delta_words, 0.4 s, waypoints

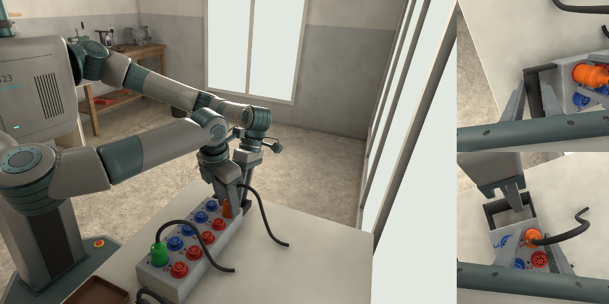R 17 505 624, 20 97 15, 59 0 -81, 47. L 51 557 712, -15 95 -28, -46 -32 -83, 30. Camera 587, 1 48 88, 100 -3 0

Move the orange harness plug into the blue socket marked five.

R down 1 tipaway 0 close 39 L down 1 tipaway 0 close 29
